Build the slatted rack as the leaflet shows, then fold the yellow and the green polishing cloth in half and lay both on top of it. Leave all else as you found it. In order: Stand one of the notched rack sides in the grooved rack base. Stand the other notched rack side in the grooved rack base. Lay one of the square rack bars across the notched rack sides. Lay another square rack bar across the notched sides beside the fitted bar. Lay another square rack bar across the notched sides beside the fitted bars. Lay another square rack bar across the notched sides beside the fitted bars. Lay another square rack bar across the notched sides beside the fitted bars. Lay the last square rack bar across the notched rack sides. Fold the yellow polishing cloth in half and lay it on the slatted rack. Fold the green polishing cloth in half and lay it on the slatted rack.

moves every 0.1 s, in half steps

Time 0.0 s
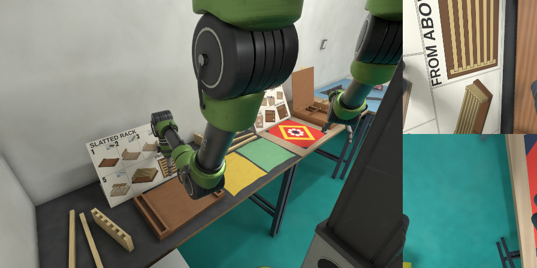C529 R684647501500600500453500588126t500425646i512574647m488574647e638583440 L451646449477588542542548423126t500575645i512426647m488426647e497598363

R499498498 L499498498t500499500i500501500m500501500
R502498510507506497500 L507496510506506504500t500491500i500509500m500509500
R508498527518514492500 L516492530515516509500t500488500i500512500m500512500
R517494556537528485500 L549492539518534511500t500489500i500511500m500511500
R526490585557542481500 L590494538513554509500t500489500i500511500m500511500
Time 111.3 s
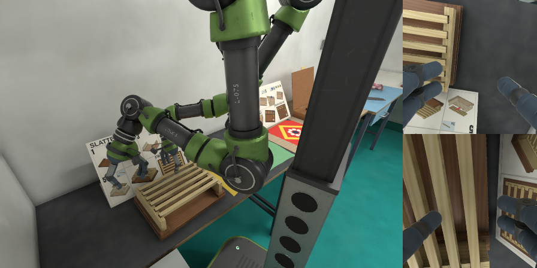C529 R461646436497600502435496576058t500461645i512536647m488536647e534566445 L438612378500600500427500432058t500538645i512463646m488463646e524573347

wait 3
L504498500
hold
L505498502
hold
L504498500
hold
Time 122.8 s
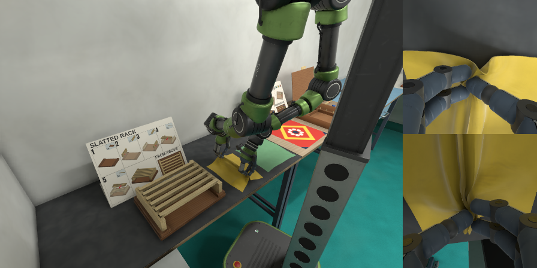C529 R551668447503600502582497558000t500494642i512509644m488508644e636571481 L524668486497600498582503557000t500505642i512493644m488493644e538573404

R502384499498500505500t500508497m500493498 L501384497503500497500i500508497
R502376499m500493497 L501376497503500497500
R502376499499500503500i500492497 L501374497
R501374497t500509496m500492497 L499374498501498497500
R497376497500496500500 L490374493499494498500t500492496
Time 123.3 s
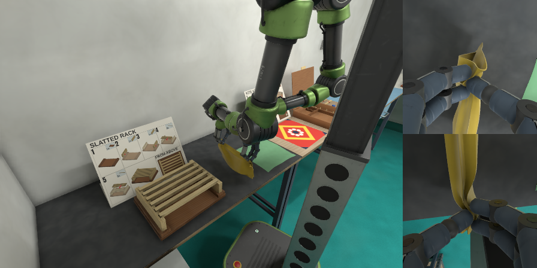C529 R551645447500600500582500558000t500495642i512509645m488508645e645568483 L524645486499600501582500558000t500505642i512493645m488494644e541574396

R489378496500490500500 L476378485499488498500
R475388494500476500500i500491497 L446390468500476500500
R461404491500462500500 L414406451500464500500
R444432493500450500500 L386432433500452500500
R433456493500442500500 L372456422498444501500
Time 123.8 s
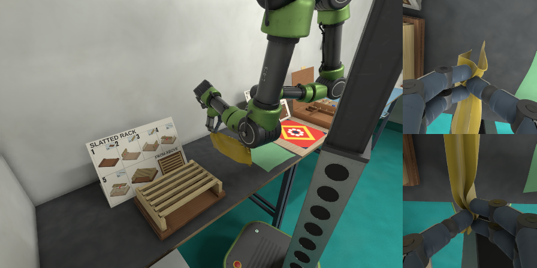C529 R545623446500600500569500573000t500494643i512508645m488508645e642570480 L510623478500600501568499573000t500505642i512493645m488494644e541575391

R425478495500438500500 L366478414498438501500
R421490496500438500500 L367490411498436501500
R419496500499436498500 L370498407498436501500
R415498501499438498500 L374498406498438501500
R411498503500436500500 L377500404499438503500
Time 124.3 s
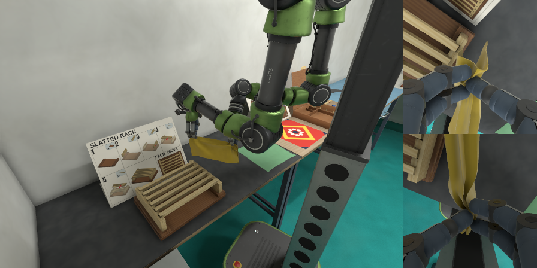C529 R531622446500600500537500593000t500495643i512508645m488507645e622574474 L487621463501600500537500593000t500505642i512493645m488494644e542575387

R408498505500436500500t500510496m500492497 L382500404499436503500
R403498504500436500500 L387500402499436503500
R400498506500438500500 L392500402501436502500
R393498507500438500500t500510495i500491496m500491496 L396500402498438501500i500508497
R389498507500438500500i500490496 L401500402498438501500
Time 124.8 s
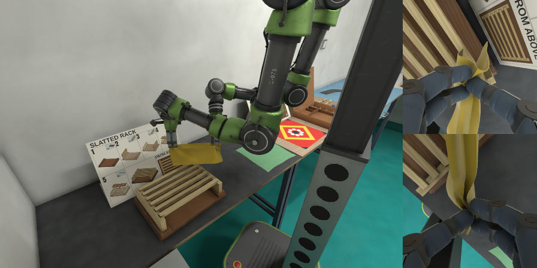C529 R509622447500600500491500600000t500495643i512508645m488508645e597574471 L463622442501600500491500600000t500505642i512493645m488494644e541575386

R384496506500436500500 L404500405498436501500m500506498
R382496505500436500500 L409498405499436503500
R378496503500438500500 L414498407499436503500
R377496501500438500500 L419498409499438503500t500491496
R388496500500444500500 L431498421498444501500
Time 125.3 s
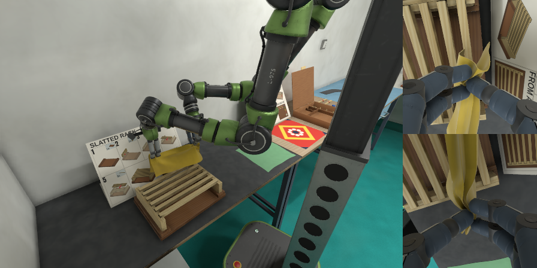C529 R485622448501600501451500587000t500495643i512508645m488508645e566563469 L445622424500600500450500587000t500505642i512493645m488494644e537575386

R403496500498452501500 L443498433498454501500m500506497
R438498500498468501500 L465498457498468501500i500509496
Lm500507497
R494498501
R503498501501498502500
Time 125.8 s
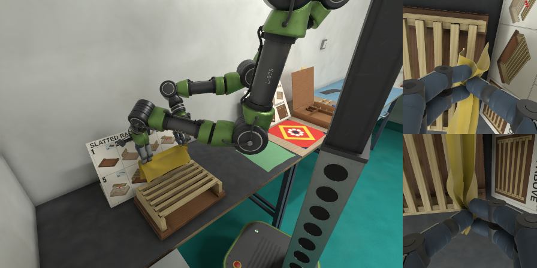C529 R475622448500600500436500577000t500495643i512508645m488508645e549551468 L439622417500600500436500577000t500505642i512493645m488494644e534574386

L504496500
hold
hold
hold
hold
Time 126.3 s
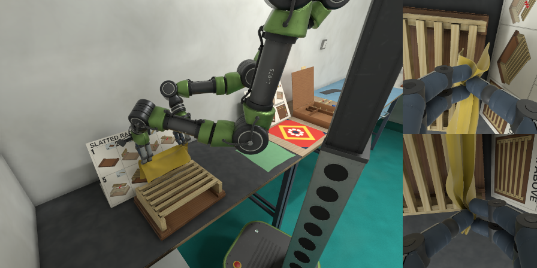C529 R475622448500600500436500577000t500495643i512508645m488508645e549551468 L439622417500600500436500577000t500505642i512493645m488494644e534574386

hold
hold
hold
hold
hold
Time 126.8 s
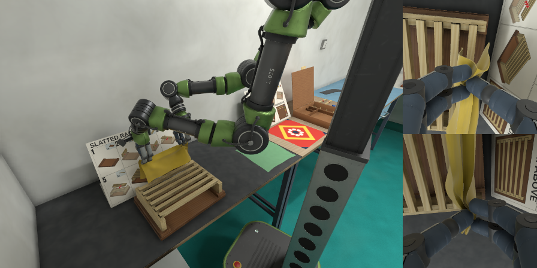C529 R475622448500600500436500577000t500495643i512508645m488508645e549551468 L439622417500600500436500577000t500505642i512493645m488494644e534574386

hold
hold
hold
R504500500 L504502498
R514518492 L512518492
R522538481 L521538484
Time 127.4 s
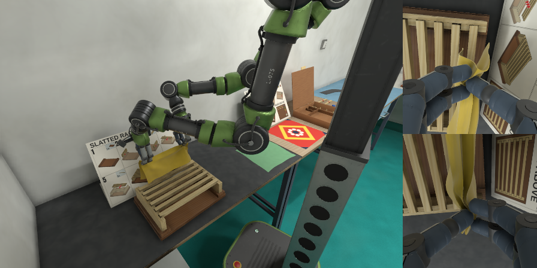C529 R475623447500600500436500577000t500495643i512508645m488508645e549551468 L439623417500600500436500577000t500505642i512493645m488494644e535574386

R532556470 L531556473501502502500
R540564462500502500500 L538564463
R546564455 L546564455
R549560449 L547562450
R552558446 L550558446
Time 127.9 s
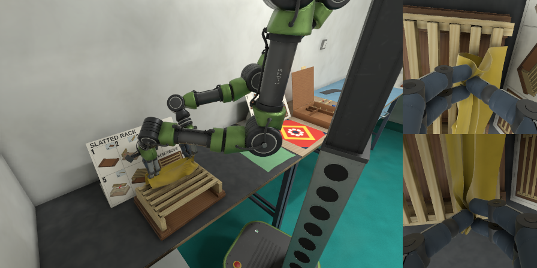C529 R482634440500600500437500577000t500495643i512508645m488508645e553554465 L445634410500600500437500577000t500505642i512493645m488494644e543575384

R551556444 L551556444
R551556444 L550556442
R551554444 L550554442
R551550444 L550550442
R549546445 L549544445
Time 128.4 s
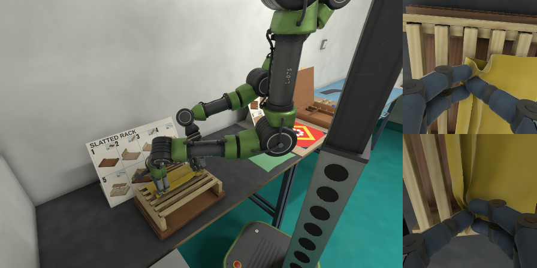C529 R492646428500600500437500577000t500495643i512508645m488508645e559558460 L456646398499600500437499577000t500505642i512493645m488494644e552575384

R547536448 L547536448
R543526454i500491496 L541526455500500500500m500506497
R532514468t500503498i500497498m500497498 L529516467t500498498i500502498m500500499
R520506480t500489501i500508500m500509500 L518506481t500511502i500491501m500490502
R511502491t500480502i500516501m500517501 L511502491t500518503i500483501m500482502
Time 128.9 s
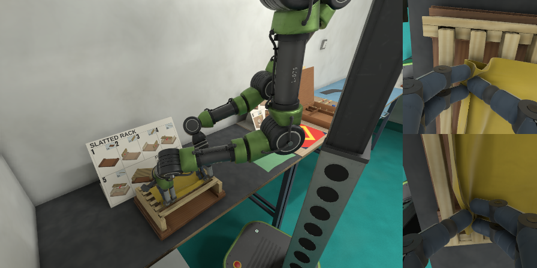C529 R498650421500600500437500577002t500491643i512510645m488510645e563560458 L462650391499600501437499577002t500509643i512490645m488490645e557574385

R509500491t500479503i500518502m500518502 L509500491t500521504i500481502m500482503
R512500488t500486502i500512502m500512502 L512500488t500514502i500487501m500488501
R518500481t500494501 L519500483i500494501
R524500476t500499500m500501500 L524500476
R526500471t500496500i500504500m500504500 L528500470t500504500i500496500m500496500
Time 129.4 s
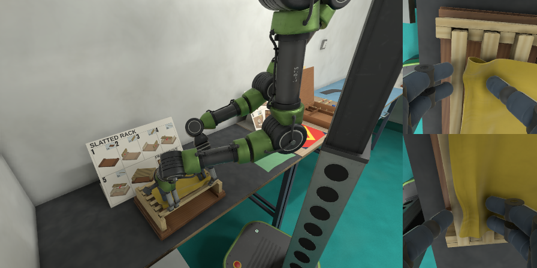C529 R500650419500600500437500577034t500474646i512525647m488525647e565561457 L464651388499600500437499577034t500526646i512475647m488475647e559574386

R530500469t500488500i500512500m500512500 L531500466t500512500i500489500m500488500
R531498466 L531498466i500489500
R528490470 L526488471
R524476476 L522476477
R519456483 L517456484
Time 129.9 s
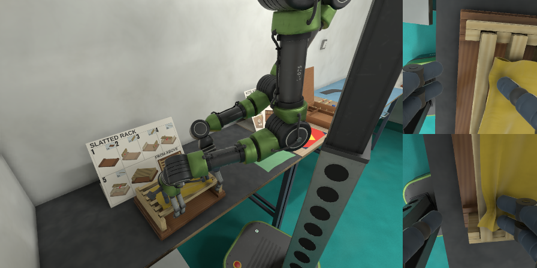C529 R506649412500600500437500577057t500462646i512536647m488536647e570563456 L469649382499600501437499577057t500538646i512464647m488464646e562573388

R513438490 L513438490
R506424495 L506424495
R503422501 L504420498
R499432503 L502432504
R498450505 L500448504
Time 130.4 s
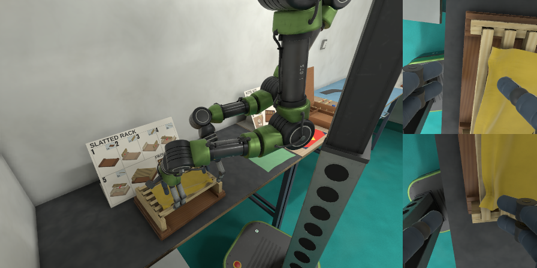C529 R506635411500600500437500578058t500462646i512536647m488537647e574566457 L470636381499600500437499577057t500538645i512463647m488464646e565573389

R500470504 L500468504
R502484504
hold
hold
hold
hold
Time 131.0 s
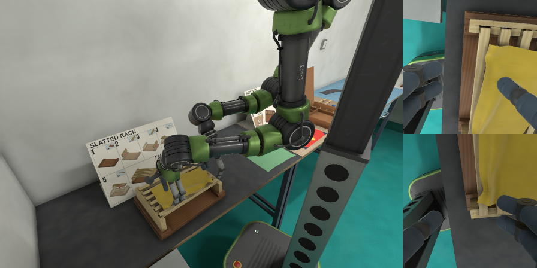C529 R506633412500600500437500578058t500462646i512536647m488537647e575566457 L469633381500600500437499577057t500538645i512463647m488464646e565573389

R506508513500486504500
R507518530498468510500
R511534552498444519500
R512548574496424526500
R517560591501408530500
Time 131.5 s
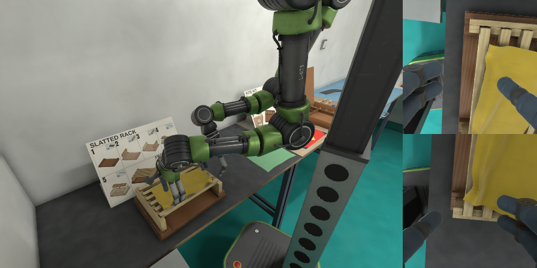C529 R507638420491600497417494556058t500462646i512536647m488537647e577567460 L469633381500600500437499577057t500538645i512463647m488464646e565573389

R525566603505398531500
R541566613512394525500
R556564618516394517500
R568560621522394510500
R577558621525396506500
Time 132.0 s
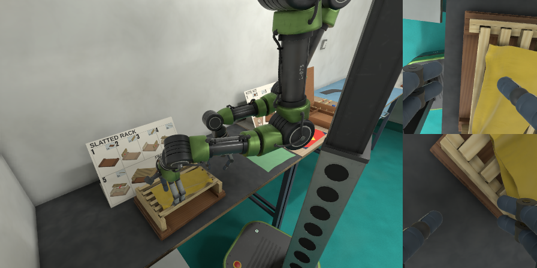C529 R515651442479598494403479489058t500462646i512536647m488537647e588572466 L469633381500600500437499577057t500538645i512463647m488464646e565573389

R585552619524400500500
R593546618524406494500
R600538613522412486500
R605536610520416482500
R608534607516418477500
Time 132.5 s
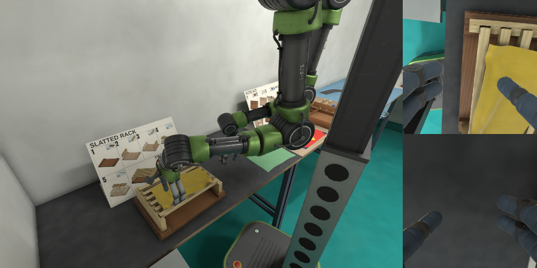C529 R533660464488599497427489433058t500462646i512536647m488537647e605575471 L470633381500600500437499577057t500538645i512463647m488464646e564573389

R607534605514418478500
R600536604511414482500
R588538601508414488500
R570536587506426493500
R550530565504442498500
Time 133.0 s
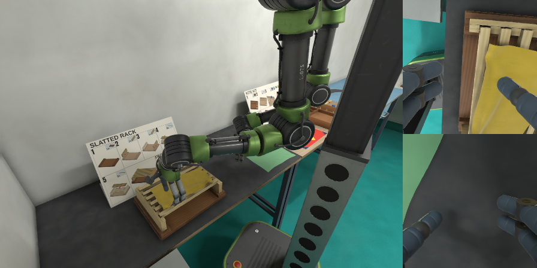C529 R550667484500600499471499404058t500462646i512536647m488537647e622574473 L470633381500600500437499577057t500538645i512463647m488464646e564573389

R529518540503462501500
R515510519503480501500
hold
hold
R500500500
hold
